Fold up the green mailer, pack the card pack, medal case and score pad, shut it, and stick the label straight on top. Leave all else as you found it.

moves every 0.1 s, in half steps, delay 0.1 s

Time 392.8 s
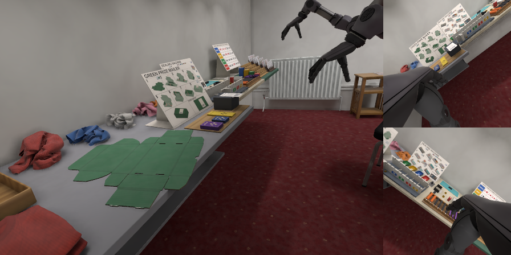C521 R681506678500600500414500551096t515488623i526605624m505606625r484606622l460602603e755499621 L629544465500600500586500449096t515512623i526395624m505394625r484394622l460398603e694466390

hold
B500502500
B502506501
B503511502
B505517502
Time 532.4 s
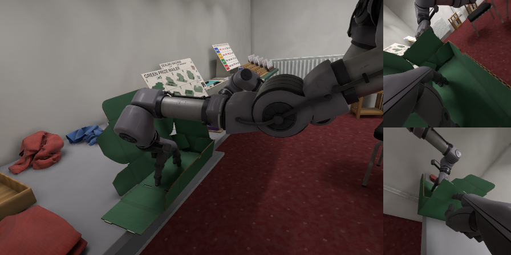C521 R508577443471594480421465449000t531582589i530641600m505540564r489538558l473536555e612569446 L471587396491599507457502410096t515510623i525401626m505394625r489460566l473462559e537529347

Ri501508488
hold
Ri500501499
Ri499496507
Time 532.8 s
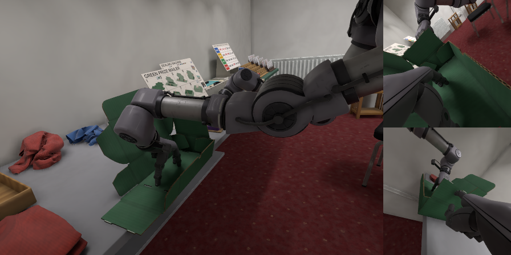C521 R508577443471594480421465449000t531582589i531649589m505540564r489538558l473536555e612568446 L471587396491599507457502410096t515510623i525401626m505394625r489460566l473462559e537529347

hold
Ri499494508
Ri499488513
Ri499491510
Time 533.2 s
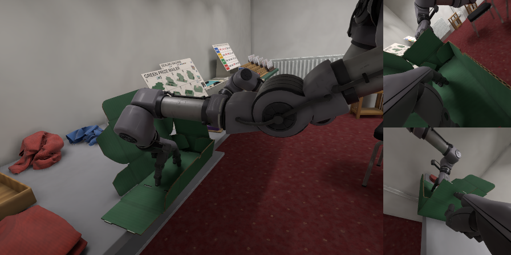C521 R508576443471594480422465449000t531582589i530644597m505540564r489538558l473536555e612568446 L471587396491599507457502410096t515510623i525401626m505394625r489460566l473462559e537529347

Ri499493507
Ri500500499
Ri501505493
Ri501507492
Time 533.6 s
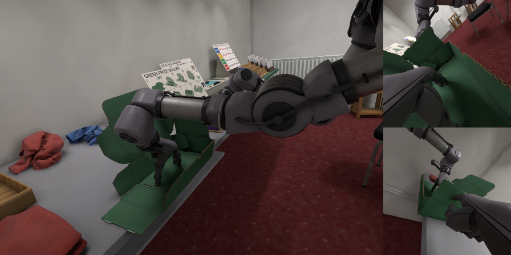C521 R508576443471594480422465449000t531582589i529637603m505540564r489538558l473536555e612568446 L471587396491599507457502410096t515510623i525401626m505394625r489460566l473462559e537529347

Ri501511487
Ri502512485
Ri501510487
Ri501505494
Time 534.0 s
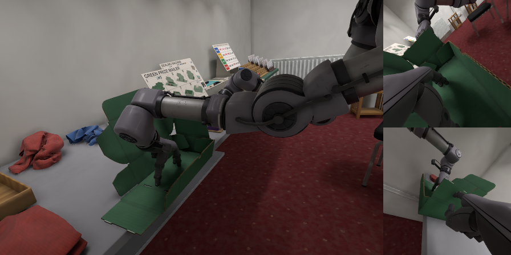C521 R508577443471594480422465449000t531582589i531647592m505540564r489538558l473536555e612569446 L471587396491599507457502410096t515510623i525401626m505394625r489460566l473462559e537529347

Ri500498503
Ri499494509
Ri499490513
Ri498488513
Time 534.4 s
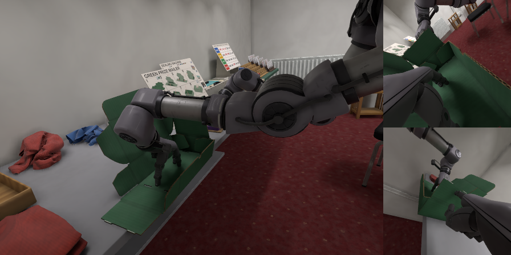C521 R508576443471594480422465449000t531582589i530645595m505540564r489538558l473536555e612568446 L471587396491599507457502410096t515510623i525401626m505394625r489460566l473462559e537529347

Ri499490511
Ri499495505
Ri500502498
Ri501505493
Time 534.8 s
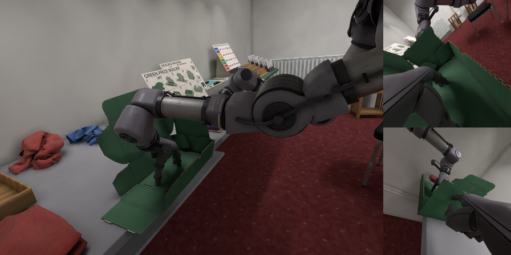C521 R508576443471594480422465449000t531582589i529636605m505540564r489538558l473536555e612568446 L471587396491599507457502410096t515510623i525401626m505394625r489460566l473462559e537529347

hold
Ri501507491
Ri502512485
Ri501511487
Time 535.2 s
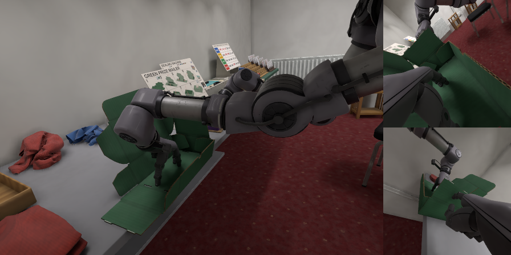C521 R508577443471594480422465449000t531582589i530640599m505540564r489538558l473536555e612569446 L471587396491599507457502410096t515510623i525401626m505394625r489460566l473462559e537529347

Ri501506493 Lt500498501
Ri500499502
Ri499495507
Ri499495507
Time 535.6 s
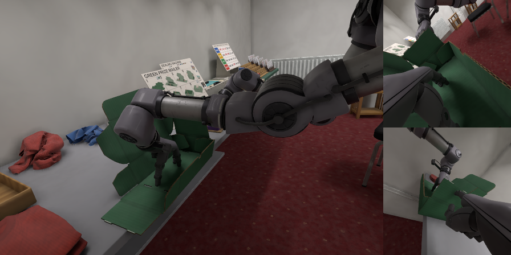C521 R508576443471594480422465449000t531582589i531647592m505540564r489538558l473536555e612568446 L472587396491599507457503410096t515510623i525402626m505394625r489460566l473462559e537529347

Ri499495507
Ri499495507 Lt500498500
Ri499494507
hold
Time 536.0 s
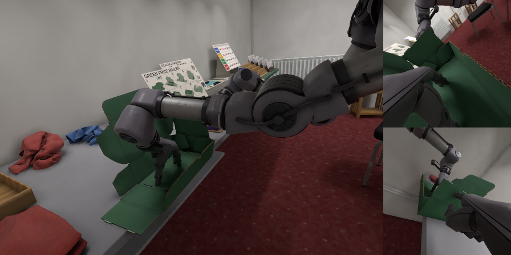C521 R508576443471594480422465449000t531582589i530641600m505540564r489538558l473536555e612568446 L472587396491599507457503410096t515510623i525401626m505394625r489460566l473462559e537529346

Ri500499500 Lt500497501
Ri501504494
Ri501505493
Ri501508490
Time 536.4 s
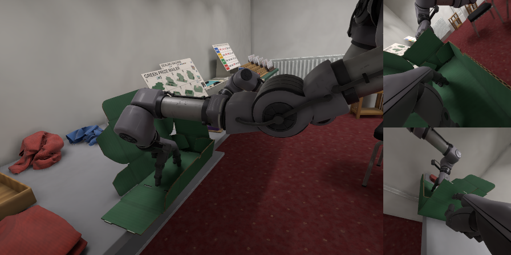C521 R508577443471594480422465449000t531582589i530640599m505540564r489538558l473536555e612569446 L472587396491599507457503410096t515510623i525402626m505394625r489460566l473462559e537529347

Ri501510487 Lt500498500
Ri501508490
Ri500503497
Ri499496506 Lt501497501
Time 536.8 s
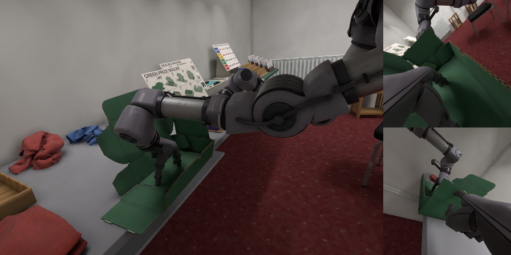C521 R508577443471594480422465449000t531582589i531648590m505540564r489538558l473536555e612569446 L472587396491599507457503410096t515510623i525401626m505394625r489460566l473462559e537529346

Ri499495508 Li499507502
Ri499493510
Ri499491511 Li499506501
Ri499492509 Li500504500
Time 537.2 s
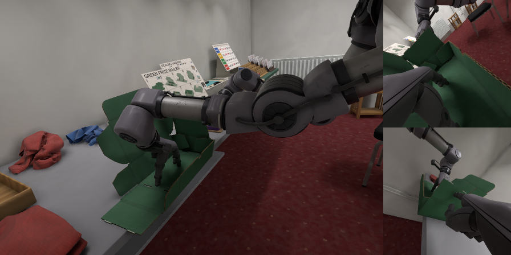C521 R508576443471594480422465449000t531582589i530643598m505540564r489538558l473536555e612568446 L472587396491599507457502410096t515510623i525402627m505394625r489460566l473462559e537529347

Ri500501498 Lt501498500i500502500
Ri501506493 Li500500499
Ri501506493 Li500498499
Lt501497501i500497499
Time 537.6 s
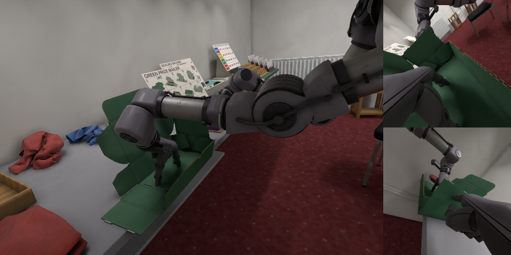C521 R508577443471594480422465449000t531582589i530640601m505540564r489538558l473536555e612569446 L472588396491599507457502410096t515510623i525403627m505394625r489460566l473462559e537529347

Ri501505493 Li500495498
Li501494498
Li501493498
Ri501505493 Li501492497
Li501492497
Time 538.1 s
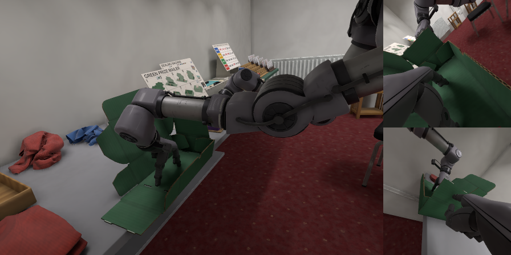C521 R508577443471594480421465449000t531582589i530641600m505540564r489538558l473536555e612569446 L471588396490599506457501410096t516509623i525399626m505392625r489460566l473462559e537529347

Li501492497
Ri501505493 Li501491497m500502500
Li501490496
Ri501505493 Li501491497m500503501
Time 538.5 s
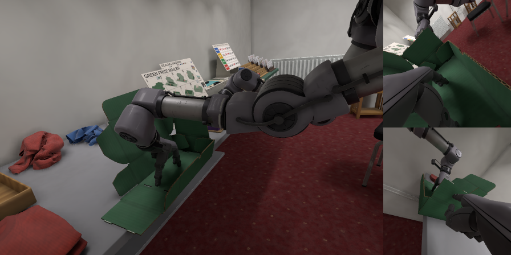C521 R508577443471594480422465449000t531582589i530642598m505540564r489538558l473536555e612569446 L471588396490599506457501410096t515509623i526393624m505393624r489460566l473462559e537529347

Ri501505493 Lm500502501
Li500498499
Ri501505493 Li500503501
Ri501505493 Li499505502
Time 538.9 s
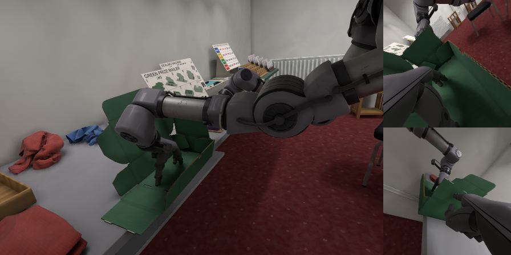C521 R508577443471594480422465449000t531582589i530644597m505540564r489538558l473536555e612569446 L471588396490599506457501410096t515509623i526390622m505393624r489460566l473462559e538529347

Ri501505493 Lm500502502
Ri501505493
Ri501505493 Li500502501
Ri501504493
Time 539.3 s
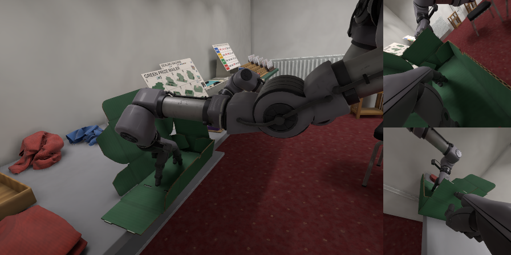C521 R508577443471594480422465449000t531582589i531648591m505540564r489538558l473536555e612569446 L471588396490599506457502410096t515509623i526393624m505393625r489460566l473462559e538529347

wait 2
Lm500503501
Ri500502496
Ri500502497
hold
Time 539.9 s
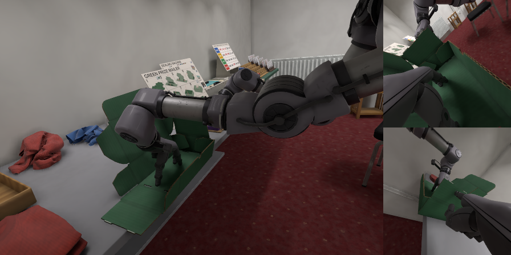C521 R508576443471594480422465449000t531582589i531649589m505540564r489538558l473536555e612569446 L471588396490599507457502410096t515510623i526394624m505394625r489460566l473462559e538529347

R509502509i500501498
R519500527i500498502
R529500544i499495507 Lm500503502
R532504551i498488515
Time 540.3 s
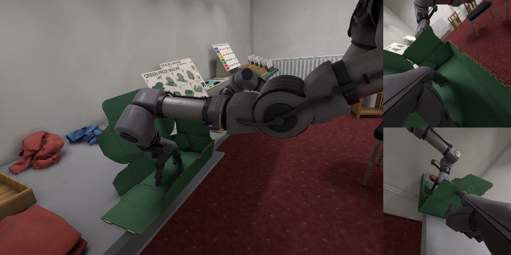C521 R511576448471594480422465448000t531582589i531648590m505540564r489538558l473536555e616566453 L471588396490599506457502410096t516509623i526394624m505393625r489460566l473462559e538529347

R533510553i498487514
R533516553i499493508
R532522551i500502498 Lt500499500
R532528551i501506494 Lm500503501
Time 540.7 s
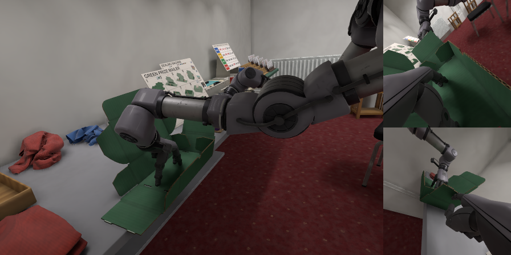C521 R517579460471594481422465448000t531582589i530638602m505540564r489538558l473536555e626560466 L471588396490599507457502410096t516509623i526394624m505393626r489460566l473462559e538529347

R529530546
R529528544503500497500i500503497
R526518539
R525506537502500495500
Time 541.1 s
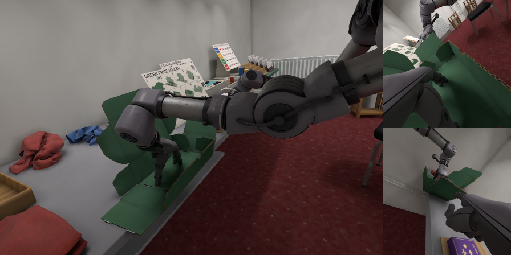C521 R522584469473594482421467448000t531582589i530643597m505540564r489538558l473536555e632554473 L471588396490599507457502410096t515510623i526394624m505393625r489460566l473462559e538529347

R517480532502498495500
R498446521503496497500
R476436500503494497500
R458446475501492497500
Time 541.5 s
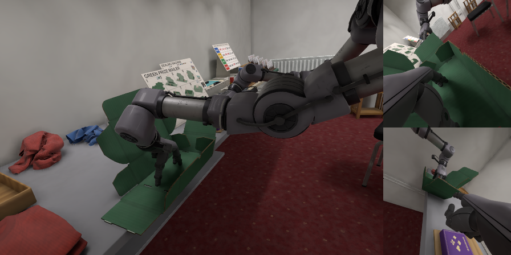C521 R522575474476595483422470445000t531582589i530643597m505540564r489538558l473536555e629549478 L471588396490599507457502410096t515510623i526395624m505394625r489460566l473462559e538529347

R445462457 Lm500503501
R442468449500496500500
R453476460500496500500
R478490479
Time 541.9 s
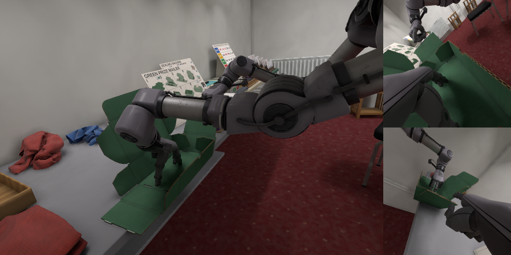C521 R510568464477595481424470442000t531582589i530643597m505540564r489538558l473536555e612555469 L471588396490599506457502410096t515509623i526394624m505393625r489460566l473462559e538529347

hold
Li500499500m500504501
hold
hold
Lt501498500
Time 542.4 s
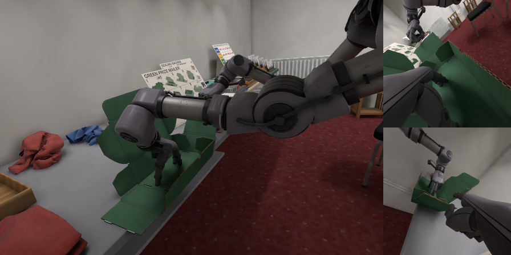C521 R509568464477595482424470442000t531582589i530643597m505540564r489538558l473536555e611556468 L471588396490599506457501410096t515510623i526395624m505393625r489460566l473462559e538529347

hold
hold
hold
hold
Lm500505502
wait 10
R524508515500502500500
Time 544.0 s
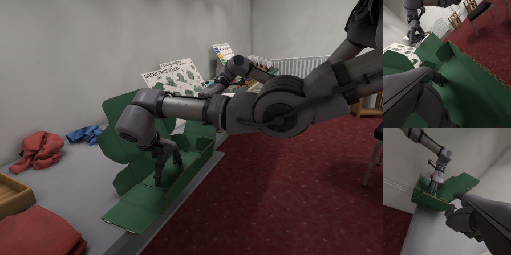C521 R509568464476595481424470442000t531582589i530643597m505540564r489538558l473536555e611556468 L471588396490599507457502410096t516510622i526395624m505393625r489460566l473462559e538529347

R546516530498504501500
R556522536499506503500
R550526528499506503500
R543540513497506503500 Lm500505501
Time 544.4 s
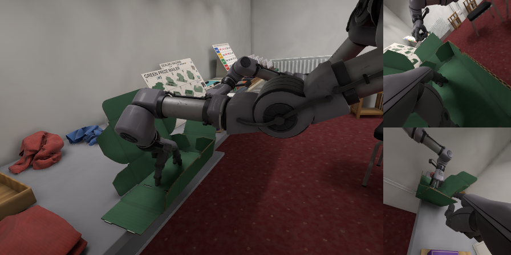C521 R519572470475595482422469445000t531582589i530643597m505540564r489538558l473536555e626550477 L471588396490599507457502410096t516510622i526395625m505394625r489460566l473462559e537529347

R531552495497508503500 Lt500498501
R508550470497506503500 Li500498499
R487534451497502503500
R475516445497500503500
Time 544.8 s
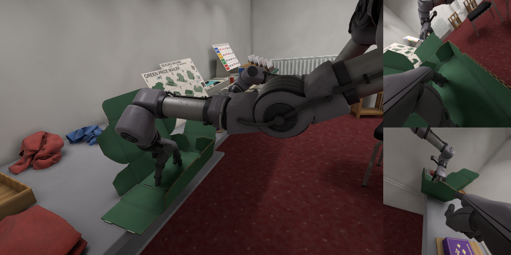C521 R520581466471594481421466449000t531582589i530643597m505540564r489538558l473536555e630555472 L472588396490599507457502410096t515511623i526396625m505394625r489460566l473462559e538529347

R474500448
R474488448498500501500 Lm500504502
R474482446 Li500496499
R473482444 Lt501497501
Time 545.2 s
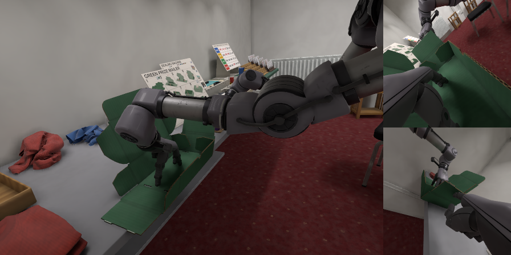C521 R514579455470593480422464449000t531582589i530643597m505540564r489538558l473536555e623563461 L472588396490599507457502410096t515510623i526395625m505394625r489460566l473462559e538529347

R473484444 Li500496498
R474490446502500499500 Li500499500
R477496449503500497500i500500498 Lt500498500i500501501
R487498466i500501497 Li500502501
